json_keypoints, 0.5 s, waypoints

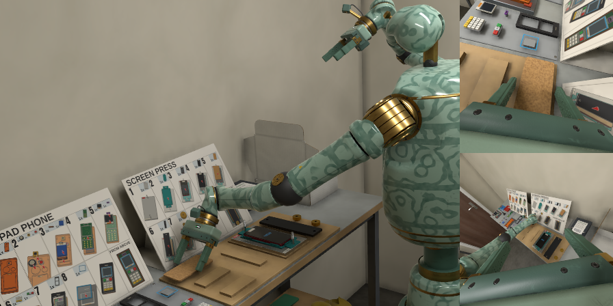R 368 -36 1406, 47 68 -56, 74 -65 -17, 110. L 550 491 884, 0 68 -73, 100 1 0, 78. Base. Camera -635 1601 1705, 64 -71 -29, -76 -64 -8
{"right": {"points": [311.7, -117.4, 1473.5, 320.4, 6.8, 1417.4, 416.5, -78.0, 1395.5]}, "left": {"points": [551.1, 409.2, 971.5, 599.7, 491.2, 883.6, 501.3, 490.3, 883.5]}, "base": [0.0, 0.0, 0.000]}

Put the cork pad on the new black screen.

{"right": {"points": [311.4, -117.2, 1473.4, 320.2, 6.9, 1417.4, 416.3, -77.8, 1395.5]}, "left": {"points": [550.8, 409.5, 979.5, 590.9, 491.6, 891.7, 509.6, 490.5, 891.1]}, "base": [0.3, -0.6, 0.000]}
